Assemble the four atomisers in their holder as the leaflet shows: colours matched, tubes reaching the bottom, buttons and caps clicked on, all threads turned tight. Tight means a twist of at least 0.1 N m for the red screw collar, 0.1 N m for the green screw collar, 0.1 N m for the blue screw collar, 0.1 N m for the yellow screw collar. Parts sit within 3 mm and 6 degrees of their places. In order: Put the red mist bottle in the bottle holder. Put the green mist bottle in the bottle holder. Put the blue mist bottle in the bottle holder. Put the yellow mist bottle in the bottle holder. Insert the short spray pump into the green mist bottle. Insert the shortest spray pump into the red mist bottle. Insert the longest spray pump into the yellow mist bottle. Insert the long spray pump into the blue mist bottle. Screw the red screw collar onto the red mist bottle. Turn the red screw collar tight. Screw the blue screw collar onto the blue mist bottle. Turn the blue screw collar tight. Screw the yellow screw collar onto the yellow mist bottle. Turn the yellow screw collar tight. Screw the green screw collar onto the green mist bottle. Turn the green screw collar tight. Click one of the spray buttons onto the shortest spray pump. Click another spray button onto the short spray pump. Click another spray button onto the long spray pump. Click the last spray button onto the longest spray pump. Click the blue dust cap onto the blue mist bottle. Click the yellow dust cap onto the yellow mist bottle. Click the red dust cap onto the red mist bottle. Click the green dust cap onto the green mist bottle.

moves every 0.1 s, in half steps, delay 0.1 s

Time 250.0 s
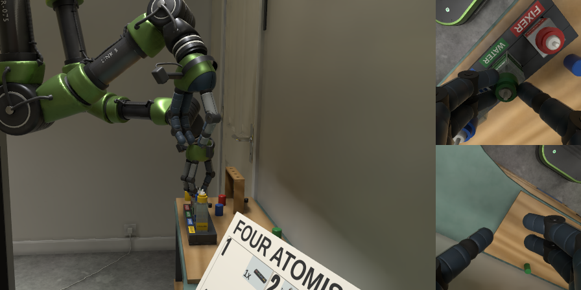C509 R490528440500600500431500572028t500477645i512522646m488522647e404517455 L489579531498600500566501575017t500517645i512483647m488483646e401515556

L498500499499538497500i500506498m500503499
L497502501499544497500t500495498
L499502502499546497500t500494498i500507498m500504499
L499504502499546497500
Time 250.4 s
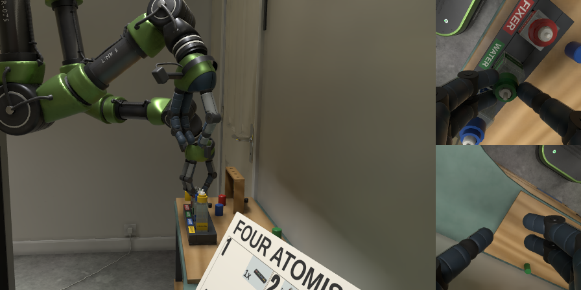C509 R490528440500600500431500572028t500477645i512522646m488522647e404517455 L489579531499600500580501559017t500517645i512483647m488483646e398516558

L498504499499556497500t500492498i500508498m500505499
L498504499501572498500t500491497i500509497
L498502499500586500500i500510497m500506498
L498502499500594500500i500509497
